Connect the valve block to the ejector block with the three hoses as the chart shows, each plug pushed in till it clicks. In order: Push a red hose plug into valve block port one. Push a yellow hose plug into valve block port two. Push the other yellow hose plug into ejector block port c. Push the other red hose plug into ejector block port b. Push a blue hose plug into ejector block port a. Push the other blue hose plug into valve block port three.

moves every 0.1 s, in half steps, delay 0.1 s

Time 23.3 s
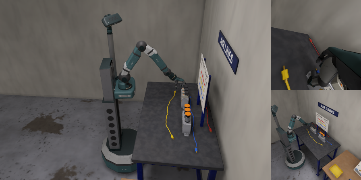C532 R604777697515598490598486516018t517524606i517570608m506544574e509663692

R623520546526520505500
R622520544524522507500
R623520546524522507500
R623520546524522507500
R615520540523522505500
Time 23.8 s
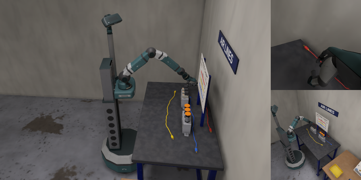C532 R635782710508599510600493495018t517524606i517570608m506544574e530682697

R601518535518520504500
R579514528514514503500
R554510519510510501500
R530506510506506500500
hold
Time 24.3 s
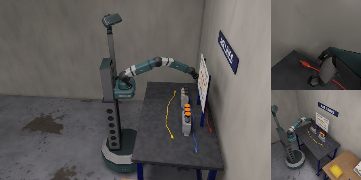C532 R658786719505597524598500479018t517524606i517570608m506544574e544706700

R503500500
hold
hold
hold
R504506504500498500500
R507514513499496499500
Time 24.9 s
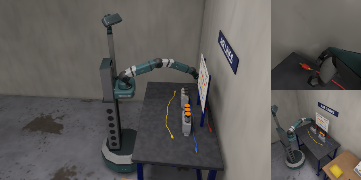C532 R659786720505597525598500478018t517524606i517570608m506544574e544708700

R511528520497494500500
R511536523496492501500
R510540518497494500500
R506536511499496499500
R503526506
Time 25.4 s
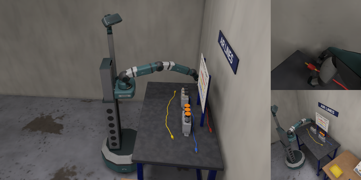C532 R662794724504597523599500483018t517524606i517570608m506544574e547717702

R500516503
R499510501500500500500
R500504500
hold
hold
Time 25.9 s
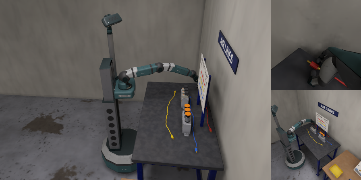C532 R662797724504597522599500484018t517524606i517570608m506544574e547720702

hold
Rt500504500i500495500
hold
Ri501495500
Rt501503500i501495500
Ri501495500
Rt500498500i500495500
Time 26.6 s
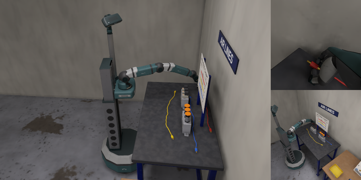C532 R662797724504597522599500484011t517528606i518564608m506544574e547721702

Rt499496500i500495500
Ri500495500
Ri501495500
Ri501495499
Ri501495499
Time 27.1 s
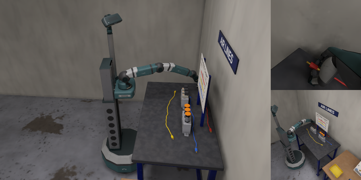C532 R662797724504597522599500484010t517526606i518556608m506544574e547721702

Rt501508498i501493496m500500499
Rt501515495i502488492m500500497
Rt502519492i503486489
Rm500500497
Rt502517492i503481488m500500497
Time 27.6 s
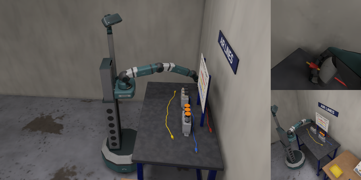C532 R662797724504597522599500484004t517530606i519554608m506544572e547721702

Rt502515492i504480487m500500497
Rm500500497
hold
R500496500i505479485m500500497
R500490500t502517489i505477483m500500497
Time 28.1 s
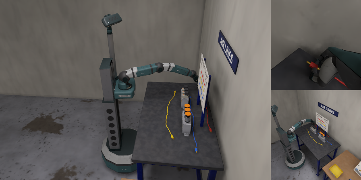C532 R662797724504597522599500484003t518532607i519556609m507544568e547720702

R499470501503502500500t502518488i506477482m500500497
R496448504507508499500m500500497
R492422506514516494500m500501498
R489402509523524494500
R483386511530530493500
